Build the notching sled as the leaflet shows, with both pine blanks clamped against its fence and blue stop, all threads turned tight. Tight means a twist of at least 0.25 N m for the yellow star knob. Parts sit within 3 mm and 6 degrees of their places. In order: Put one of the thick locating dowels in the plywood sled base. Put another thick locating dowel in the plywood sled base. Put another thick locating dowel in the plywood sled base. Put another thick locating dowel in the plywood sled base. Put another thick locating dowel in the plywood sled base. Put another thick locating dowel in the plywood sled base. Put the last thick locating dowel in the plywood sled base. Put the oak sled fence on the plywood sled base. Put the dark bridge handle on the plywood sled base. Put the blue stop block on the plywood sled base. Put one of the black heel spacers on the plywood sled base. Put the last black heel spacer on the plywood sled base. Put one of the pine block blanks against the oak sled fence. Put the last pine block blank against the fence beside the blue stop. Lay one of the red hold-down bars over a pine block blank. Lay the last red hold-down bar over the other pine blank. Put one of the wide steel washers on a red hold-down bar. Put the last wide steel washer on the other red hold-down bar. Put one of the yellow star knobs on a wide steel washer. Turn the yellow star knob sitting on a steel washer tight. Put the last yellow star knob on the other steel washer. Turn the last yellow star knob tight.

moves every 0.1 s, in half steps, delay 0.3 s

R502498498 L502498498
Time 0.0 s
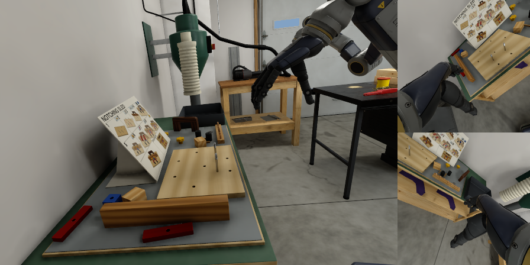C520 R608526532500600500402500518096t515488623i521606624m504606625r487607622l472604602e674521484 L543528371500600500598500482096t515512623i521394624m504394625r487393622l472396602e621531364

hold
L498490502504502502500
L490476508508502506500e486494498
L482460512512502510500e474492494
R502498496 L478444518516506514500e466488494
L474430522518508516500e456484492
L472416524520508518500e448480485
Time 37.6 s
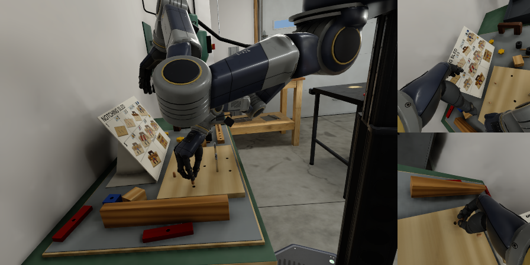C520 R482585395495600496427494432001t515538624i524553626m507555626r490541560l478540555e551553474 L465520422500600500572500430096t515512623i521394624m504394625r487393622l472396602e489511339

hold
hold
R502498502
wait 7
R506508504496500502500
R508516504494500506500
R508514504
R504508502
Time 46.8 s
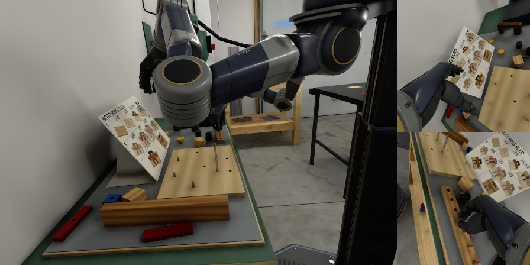C520 R516591520495600496427494432004t515537625i524555626m507557625r490540566l478539560e600558507 L465520422500600500572500430096t515512623i521394624m504394625r487393622l472396602e489512339

Ri499499499r500500497
Rt500507498i500496499m500496499r500500497l501500497
R502492498r500500497
R502482498i499496499r500500497l500500498
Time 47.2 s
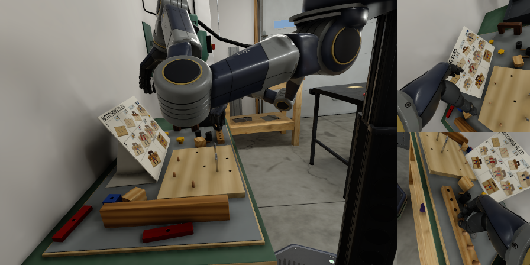C520 R516591520495600496427494432002t515538624i524554626m507557625r490540565l479539559e600558507 L465520422500600500572500430096t515512623i521394624m504394625r487393622l472396602e489512339

R500466498m499496498l500500498
R500452496
R496438488t501506498i499498499r500501499l500501499
R490428476e488476522
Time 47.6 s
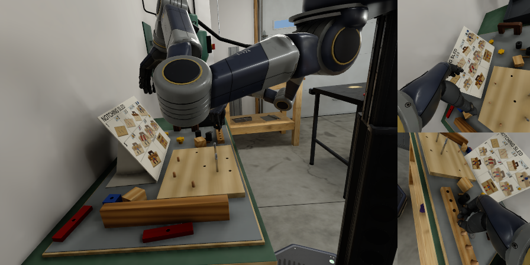C520 R516588520495600496427494432001t515538624i524553626m507556626r490540562l479539556e600558508 L465520422500600500572500430096t515512623i521394624m504394625r487393622l472396602e489512339

R478432454
R467444434
R457462412
R449478396
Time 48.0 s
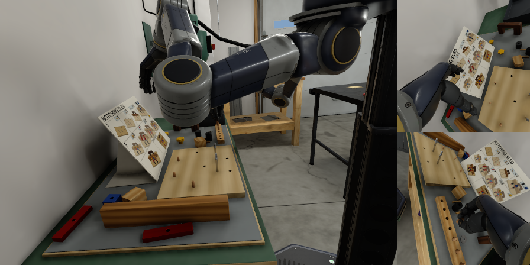C520 R514574516495600496427494432001t516538624i523553626m506555625r491541560l479540555e598554511 L465520422500600500572500430096t515512623i521394624m504394625r487393622l472396602e489511339

R445490387e452500490
R443498385e450498490
R445506389e446500483
R449516394e448502475
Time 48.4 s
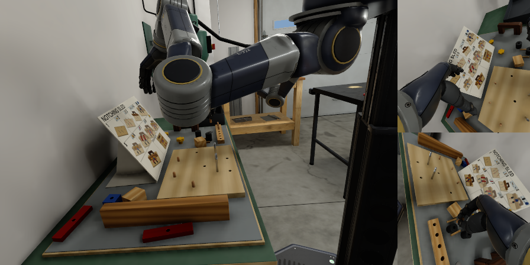C520 R503567496496600496427494432001t516539624i523553626m506555625r491541560l479540555e590553511 L465520422500600500572500430096t515512623i521394624m504394625r487393622l472396602e489511339

R455538406t499506498r499501499e458508470
R463556422e472514468
R473564446
R484560466
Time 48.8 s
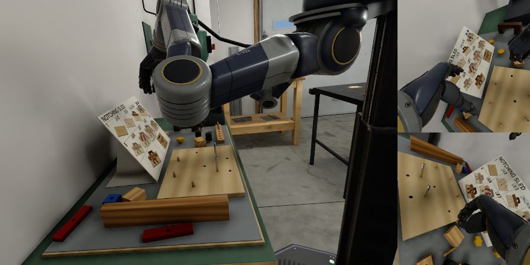C520 R491570471496600496427494431001t516539624i523553626m506555625r491541560l479540555e579553508 L465520422500600500572500430096t515512623i521394624m504394625r487393622l472396602e489511339

R494544484
R500526496
hold
R502502500
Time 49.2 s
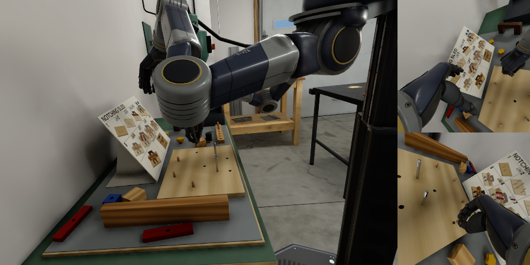C520 R485583460496600496427494431001t515539624i523553626m506556625r490541560l479541555e575556501 L465520422500600500572500430096t515512623i521394624m504394625r487393622l472396602e489511339

hold
hold
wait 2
R502498502
hold
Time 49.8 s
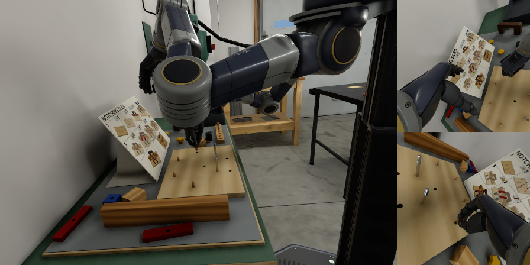C520 R485585460495600496427494432001t515539624i523553626m506556625r490541560l478540555e576558500 L465520422500600500572500430096t515512623i521394624m504394625r487393622l472396602e489512338

hold
hold
hold
Rt499505498i500498499
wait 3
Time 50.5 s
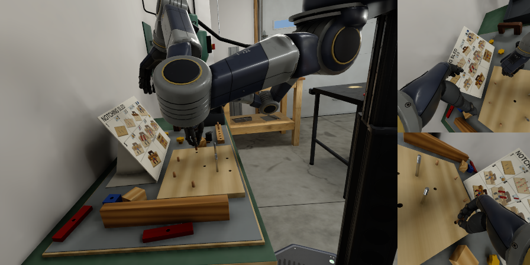C520 R485585460495600496427494432001t515539624i523553626m506556625r490541560l478540555e576558500 L465520422500600500572500430096t515512623i521394624m504394625r487393622l472396602e489512338

R504508502496500504500
R502516504494500506500
R502516502
R502510500498500502500
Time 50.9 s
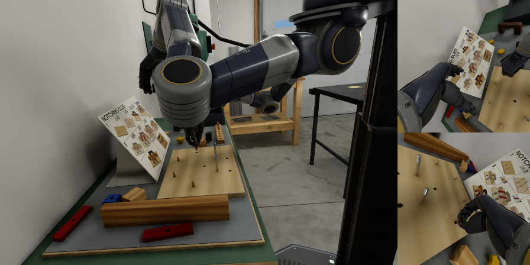C520 R485585460495600495427493432001t515538624i524552625m506556625r490541560l478540555e576558500 L465520422500600500572500430096t515512623i521394624m504394625r487393622l472396602e489512338

R502508500
R502506500
hold
hold
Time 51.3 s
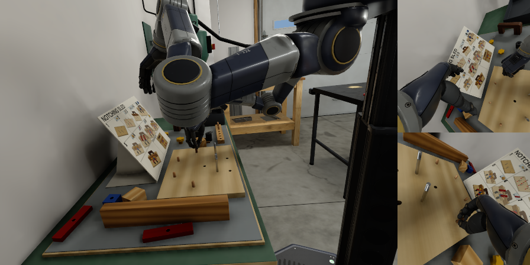C520 R485588461492599493428489432001t515538624i524552625m506556625r490541560l478541555e578560498 L465520422500600500572500430096t515512623i521394624m504394625r487393622l472396602e489512338

R504500500
hold
R502500500
R502508500
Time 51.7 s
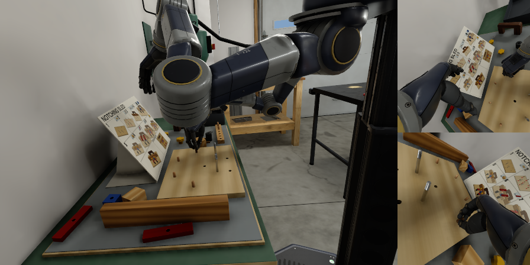C520 R485589461492599493428489432001t515538624i524552625m506556625r490541560l478541555e579560498 L465520422500600500572500430096t515512623i521394624m504394625r487393622l472396602e489512338

R502514498t499504499i500499500
R502510498t500501500i500499500m500499500
R502502500t500499500i500501500m500501500
Rt500498500i500503500m500502500
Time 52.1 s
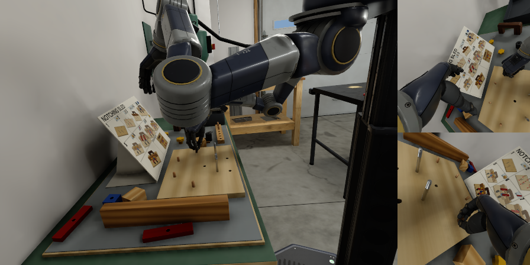C520 R485591461493599492428489432001t515538624i524552625m506556625r490541560l478540555e579561498 L465520422500600500572500430096t515512623i521394624m504394625r487393622l472396602e489512338

Rt500497500i500504500m500504500
Rt500496500i500505500m500505500
Rt500494500i500509500m500506500r500500502l500500502
Rr500499504l500498503
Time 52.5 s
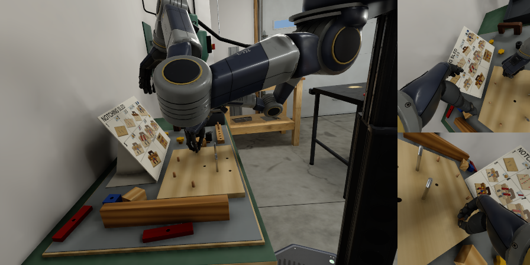C520 R485591461492599493428489432004t515537624i524554625m506557625r490541560l478540555e579561497 L465520422500600500572500430096t515512623i521394624m504394625r487393622l472396602e489512339

Rr500499505
Rr500499503l501499503
Rr500500502
R502490500
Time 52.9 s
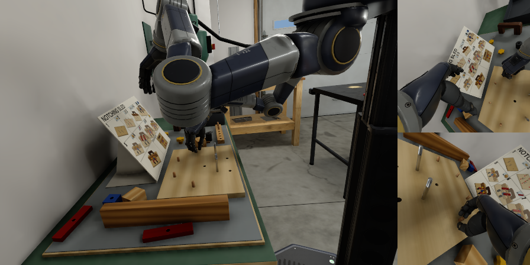C520 R485592461492599493428489432017t515531624i524563625m506563625r490541563l478539557e579561497 L465520422500600500572500430096t515512623i521394624m504394625r487393622l472396602e489512339

R502482500r500500501
R506470506
R510462516t500499500i500501500m500501500
R520464538
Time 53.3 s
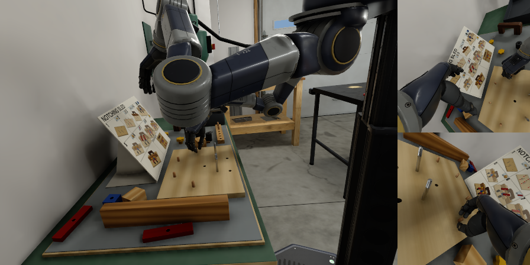C520 R485590461493599493428489432019t515530624i524564625m506564625r490540565l479539559e579561497 L465520422500600500572500430096t515512623i521394624m504394625r487393622l472396602e489512339

R531470562500500498500e520490526
R543480588t500499500e534492528
R551492608502500498500e542494524
R555498615
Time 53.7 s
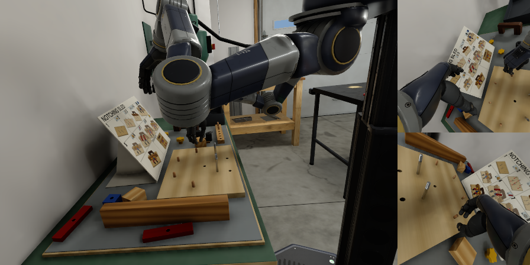C520 R488583467492599493427489432020t515529624i524565625m506565625r490540566l479539559e580560500 L465520422500600500572500430096t515512623i521394624m504394625r487393622l472396602e489512338

R555498617502500498500
R555498619502500496500
R555500617502500496500
R555500613502500498500e526476530
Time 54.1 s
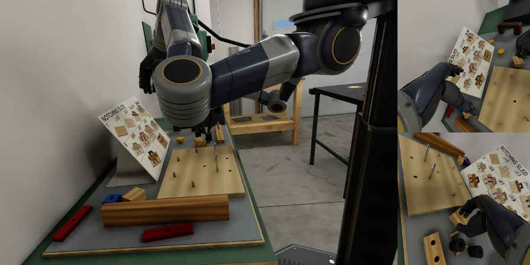C520 R499581491493600494427491432021t515529624i524565625m506565625r490540566l479539559e589559505 L465520422500600500572500430096t515512623i521394624m504394625r487393622l472396602e489512339

R551502606502500498500e522474530
R541508584e512478522
R529512560502500498500e506486514
R518512534e502492508
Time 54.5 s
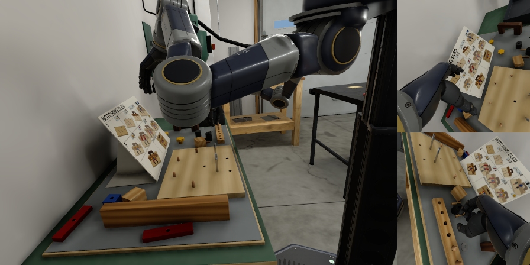C520 R510581517495600495427492432021t515529624i524565625m506565625r490540566l479539559e596555510 L465520422500600500572500430096t515512623i521394624m504394625r487393622l472396602e489512338

R508512512
R504506502
hold
hold
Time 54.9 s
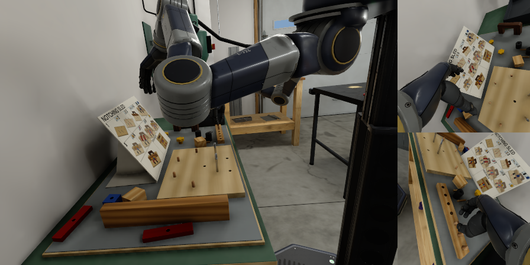C520 R516584529496600495427494432021t515529624i524565625m506565625r490540566l479539559e599552514 L465520422500600500572500430096t515512623i521394624m504394625r487393622l472396602e489512339

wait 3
R500498496
hold
R500500498
hold
hold
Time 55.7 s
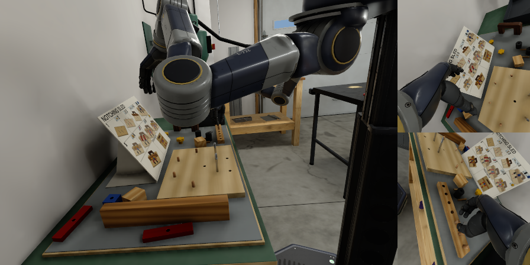C520 R516585529496600496427494432021t515529624i524565625m506565625r490540566l479539559e599552513 L465520422500600500572500430096t515512623i521394624m504394625r487393622l472396602e489512339

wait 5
R502502498
R500508500
R500518500
R502524500t500503500i500497500m500497500
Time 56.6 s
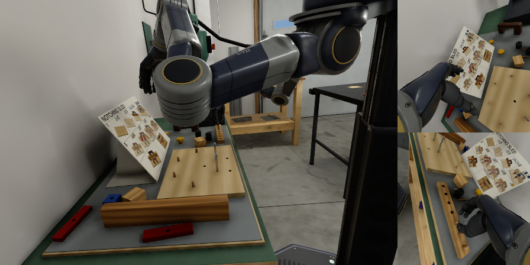C520 R516585529496600496427494432021t515529624i524565625m506565625r490540566l479539559e598552513 L465520422500600500572500430096t515512623i521394624m504394625r487393622l472396602e489512339

R502520500t500504499i499498499m500498499r500500499
R502514498t500503500i500497500m500497500r500500501
Rt500504500i500496500m500495500
Ri500497501r500500501
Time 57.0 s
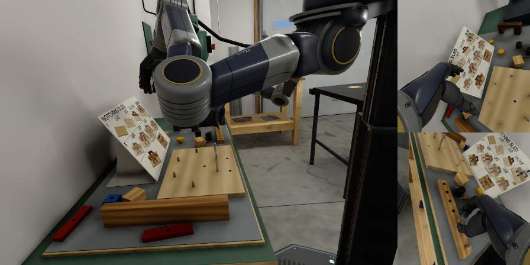C520 R516589529496600496427494432020t515529624i524564625m506564625r490540566l479539559e598553513 L465520422500600500572500430096t515512623i521394624m504394625r487393622l472396602e489512339

Rt500503500i500496500m500495500
Rt500504500i500495500m500495500
Ri500494500m500495500
Rt500504500i500495500m500495500
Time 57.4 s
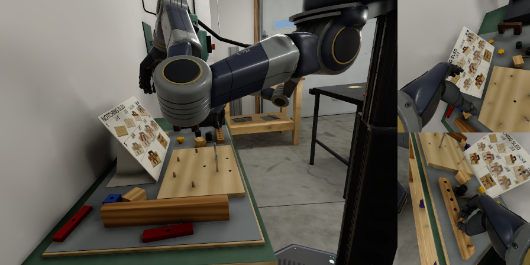C520 R516591529496600496427494432011t515534624i524560625m506559625r490540566l479539559e598554512 L465520422500600500572500430096t515512623i521394624m504394625r487393622l472396602e489512339

Rt500499500i500496500m500498500
Rt500504499i499498499m500499499r500500498
Rt501505498r500500497l500500498
Rt501508498i499498499m500497499
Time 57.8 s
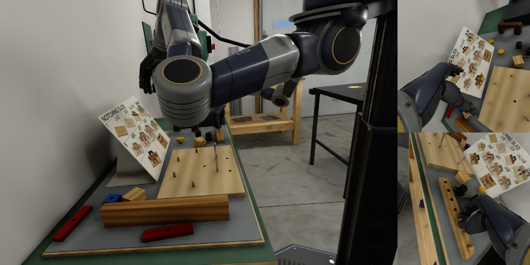C520 R516591529496600496427494432003t515536624i524555626m506554626r490540566l479539559e598554512 L465520422500600500572500430096t515512623i521394624m504394625r487393622l472396602e489512339

R500492498t501506499r500500497l501500497
R500482498t500505499i499496499r500500497
R502466498l500501498
R502456496m500497498r500501498
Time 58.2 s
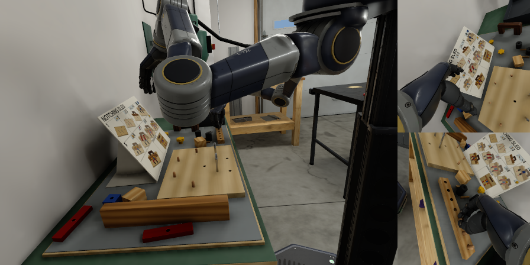C520 R516591529496600496427494432001t515538624i524555626m506553626r490540564l479539557e598554512 L465520422500600500572500430096t515512623i521394624m504394625r487393622l472396602e489512339

R498452482
R492454460
R485468432e500508494
R479482408e498516484
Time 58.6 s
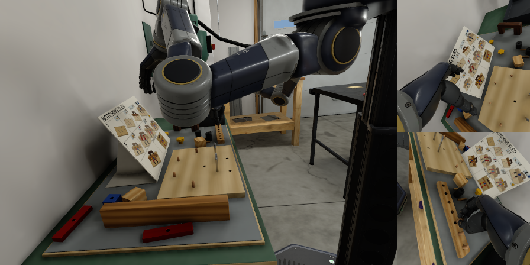C520 R516584529496600496427494432001t515538624i524554626m506553626r490540561l479540555e598552513 L465520422500600500572500430096t515512623i521394624m504394625r487393622l472396602e489512339

R477490390e492524474
R473496378e486526468
R471500374e480524470
R471500374e476520472
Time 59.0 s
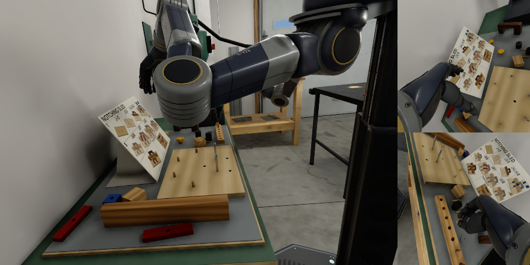C520 R512577515496600496427494432001t515537624i524554626m506553625r490541561l478540555e598554512 L465520422500600500572500430096t515512623i521394624m504394625r487393622l472396602e489512339

R473498376e470516476
R473498376e464512478
R471500374e458506480
R471500374e452502480
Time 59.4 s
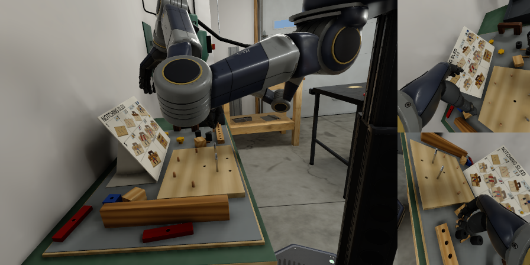C520 R506577487496600496427494432001t515537624i524554626m506553625r490541561l478540555e594559505 L465520422500600500572500430096t515512623i521394624m504394625r487393622l472396602e489511339

R473498376e446498479
R473500378e440494477
R475508388e444494473
R479518400e452496472
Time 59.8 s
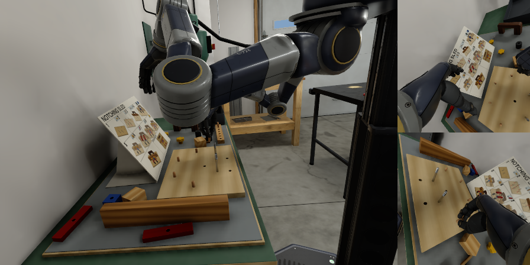C520 R499577459496600496427495432001t515537624i524554626m506553625r490541561l478540555e584561500 L465520422500600500572500430096t515512623i521394624m504394625r487393622l472396602e489511339

R485526426
R490530454
R496528480
R500520496
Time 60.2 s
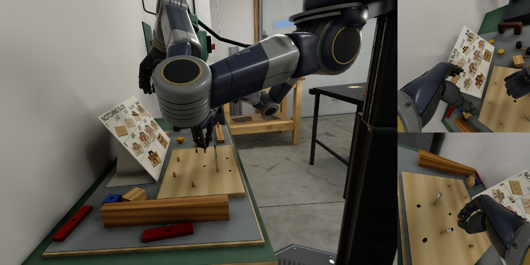C520 R493579434496600496427495432001t515537624i524554626m506553625r490541561l478540555e572559494 L465520422500600500572500430096t515512623i521394624m504394625r487393622l472396602e489511339

R502510502
hold
hold
hold
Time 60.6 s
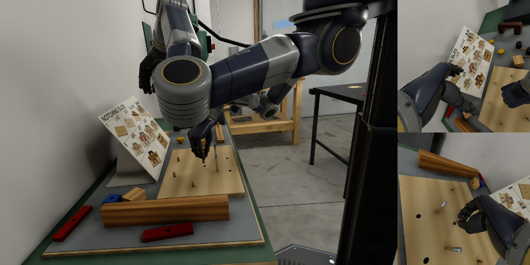C520 R492585427496600496427494432001t515537624i524554626m506553625r490541561l478540555e571561491 L465520422500600500572500430096t515512623i521394624m504394625r487393622l472396602e489512339

hold
hold
R504498502
Rm500498499r500501499l500500499
R502500502
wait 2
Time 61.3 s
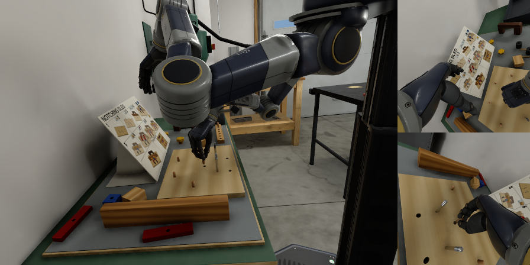C520 R492585427496600496427494432001t515537624i524554626m506553625r490541561l478540555e571561491 L465520422500600500572500430096t515512623i521394624m504394625r487393622l472396602e489512339

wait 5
R504508500498500498500
R504514502496500498500
R502512502
R502508500
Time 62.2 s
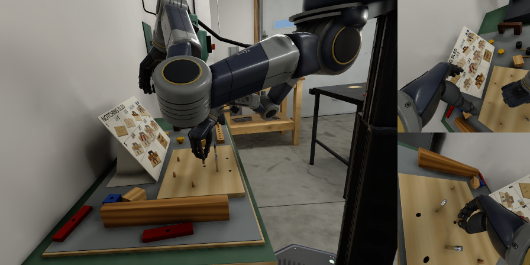C520 R492585428496600496427494432001t515537624i524554626m506553625r490542560l478540554e571561491 L465520422500600500572500430096t515512623i521394624m504394625r487393622l472396602e489512339

R504508500
R502508500
R502504500
hold
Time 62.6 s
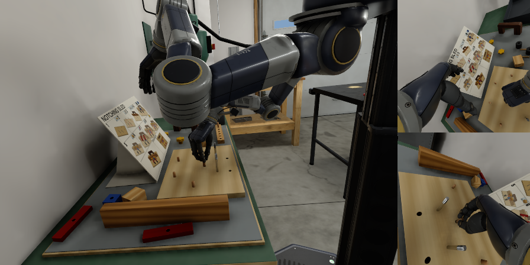C520 R492588428497600494427494432001t515537624i524554626m506553625r490542560l478540554e573562491 L465520422500600500572500430096t515512623i521394624m504394625r487393622l472396602e489512339

hold
R502506500
R502514500t500504499i500498499m500499500
Rt500501500i500499500
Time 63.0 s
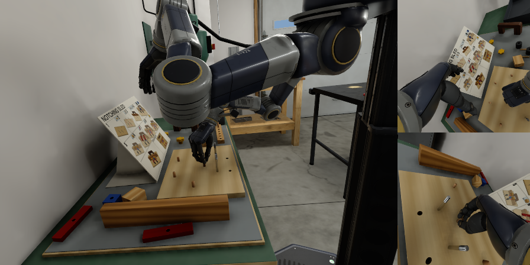C520 R492589428497600494427494432001t515537624i524554626m506553625r490542560l478540554e573562490 L465520422500600500572500430096t515512623i521394624m504394625r487393622l472396602e489512339

R502502502t500499500i500501500m500501500
Rt500498500i500502500m500502500
Rt500497500i500504500m500504500
Rt500496500i500504500m500505500
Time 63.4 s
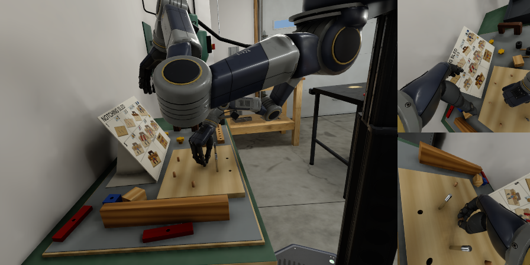C520 R492591428497600494427494432002t515537625i524554626m506553626r490542560l478540554e574563490 L465520422500600500572500430096t515512623i521394624m504394625r487393622l472396602e489512339

Rt500493500i499508500m500509500r500500502l500500502
Rt500496500l500500503
hold
Rr500500502
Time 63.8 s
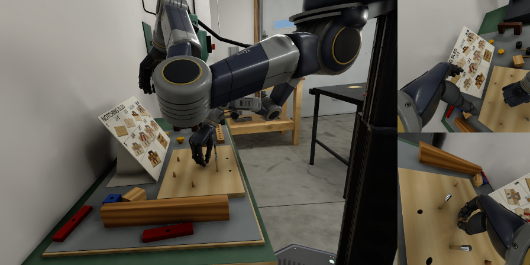C520 R492591428497600494427494432008t515534625i524558626m506557626r490542560l478540554e574563490 L465520422500600500572500430096t515512623i521394624m504394625r487393622l472396602e489512339

R502498500l500500502
R502490500r500500502
R502480500i501499500r500500502
R504466504l501500501
